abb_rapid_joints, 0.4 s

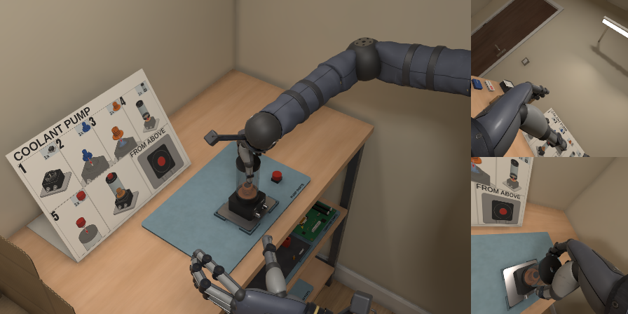R joints 77 27 -89 84 49 -106 125, 597 -201 1011, 0 0 -100, 33 -94 0, 63, tips 15 5 124, 24 83 126, 6 83 126, -10 42 57, -22 41 52. L joints -2 30 -1 129 15 -19 103, 533 207 1227, 60 -79 12, -77 -61 -19, 96, tips 15 12 123, 21 -106 124, 4 -106 125, -13 -107 122, -28 -104 102. Torso joints 815. Camera 426 672 1860, 16 -72 -68, -97 -23 0
T_ROB_R: MoveAbsJ [76.6,26.9,-89.2,83.7,48.9,-106.3,125.3], vmax, fine, tool0;
T_ROB_R: g_MoveTo 63.2;
T_ROB_R: Set_thumb [14.7,4.9,124.4];
T_ROB_R: Set_index [24.1,83.1,125.8];
T_ROB_R: Set_middle [6.0,83.1,126.0];
T_ROB_R: Set_ring [-10.2,41.8,57.3];
T_ROB_R: Set_little [-22.1,41.0,51.7];
T_ROB_L: MoveAbsJ [-2.5,30.4,-1.1,128.7,15.2,-18.8,102.9], vmax, fine, tool0;
T_ROB_L: g_MoveTo 96.0;
T_ROB_L: Set_thumb [15.0,12.0,123.1];
T_ROB_L: Set_index [21.1,-105.6,124.2];
T_ROB_L: Set_middle [4.0,-106.2,125.3];
T_ROB_L: Set_ring [-12.6,-106.9,121.5];
T_ROB_L: Set_little [-28.1,-104.4,102.2];
Set_torso [815.1];

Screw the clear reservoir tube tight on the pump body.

T_ROB_R: MoveAbsJ [79.9,41.9,-95.7,100.3,42.6,-75.2,88.2], vmax, fine, tool0;
T_ROB_R: g_MoveTo 63.6;
T_ROB_R: Set_thumb [14.7,7.3,124.4];
T_ROB_R: Set_index [24.1,86.1,125.7];
T_ROB_R: Set_middle [6.0,85.8,125.5];
T_ROB_R: Set_ring [-10.2,40.8,64.1];
T_ROB_R: Set_little [-21.1,39.7,57.5];
T_ROB_L: MoveAbsJ [-2.5,30.4,-1.1,128.6,15.2,-18.6,103.0], vmax, fine, tool0;
